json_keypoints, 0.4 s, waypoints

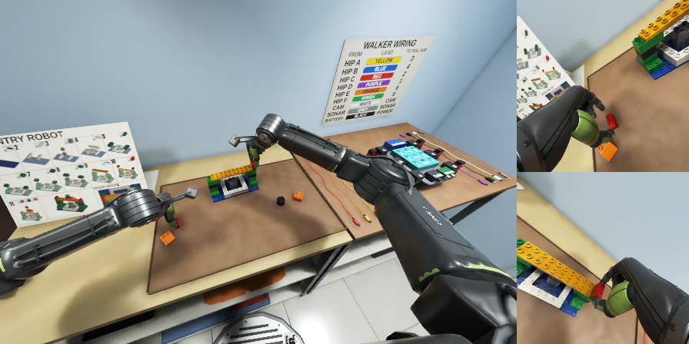R 620 -52 114, 0 0 -100, 97 25 0, 15, tips 16 26 124, 16 66 125, 7 45 63, -10 42 56, -22 42 51. L 446 232 50, 0 0 -100, -94 -34 0, 26, tips 15 -18 124, 15 -75 125, 6 -43 75, -10 -40 66, -22 -39 60. Base. Camera 105 -9 547, 72 -9 -68, -12 -99 0
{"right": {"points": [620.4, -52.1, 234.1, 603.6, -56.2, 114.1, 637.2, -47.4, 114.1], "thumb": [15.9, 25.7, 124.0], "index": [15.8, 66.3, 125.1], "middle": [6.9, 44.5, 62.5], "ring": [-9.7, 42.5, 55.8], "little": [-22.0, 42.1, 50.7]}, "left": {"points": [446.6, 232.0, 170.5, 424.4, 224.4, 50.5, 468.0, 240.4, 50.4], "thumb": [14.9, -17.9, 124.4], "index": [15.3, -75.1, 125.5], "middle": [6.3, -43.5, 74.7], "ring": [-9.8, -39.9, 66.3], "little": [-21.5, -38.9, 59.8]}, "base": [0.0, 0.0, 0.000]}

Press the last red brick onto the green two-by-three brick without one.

{"right": {"points": [619.5, -50.6, 230.9, 610.3, -53.1, 110.9, 629.7, -48.0, 110.9], "thumb": [17.7, 48.1, 117.1], "index": [18.8, 45.3, 118.1], "ring": [-9.8, 42.7, 55.7], "little": [-21.4, 41.2, 51.4]}, "left": {"points": [446.9, 233.5, 163.6, 424.5, 225.8, 43.6, 468.4, 241.9, 43.5], "thumb": [14.9, -17.2, 124.8], "index": [15.3, -75.3, 125.5], "middle": [6.1, -43.7, 74.6], "ring": [-10.6, -39.9, 65.8], "little": [-21.2, -39.1, 59.2]}, "base": [0.1, 0.0, 0.000]}
